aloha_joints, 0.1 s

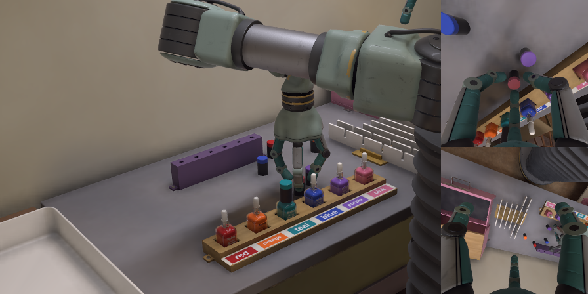R joints 108 32 -80 106 -117 131 121, 433 -130 300, 0 0 -100, 0 100 0, 142, tips 0 -82 147, 71 41 147, -71 41 147. L joints 99 38 -117 111 -114 79 -44, 455 186 36, 0 0 -100, -6 -100 0, 35, tips 0 26 147, 22 -13 147, -22 -13 146. Torso joints 307. Base. Camera -531 749 616, 85 -34 -41, -40 -91 -6
[1.723, 0.661, -2.049, 1.940, -1.988, 1.380, -0.762, 0.24, 0.000, 0.026, 0.147, 0.022, -0.013, 0.147, -0.022, -0.013, 0.146, 1.893, 0.562, -1.392, 1.857, -2.035, 2.290, 2.106, 1.00, 0.000, -0.082, 0.147, 0.071, 0.041, 0.147, -0.071, 0.041, 0.147, 0.307, 0.000, 0.000, 0.000]

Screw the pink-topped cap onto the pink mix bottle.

[1.720, 0.660, -2.050, 1.936, -1.989, 1.378, -0.763, 0.25, 0.000, 0.026, 0.147, 0.022, -0.013, 0.147, -0.022, -0.013, 0.147, 1.894, 0.562, -1.392, 1.857, -2.035, 2.290, 2.106, 1.00, 0.000, -0.082, 0.147, 0.071, 0.041, 0.147, -0.071, 0.041, 0.147, 0.307, 0.000, 0.000, 0.000]
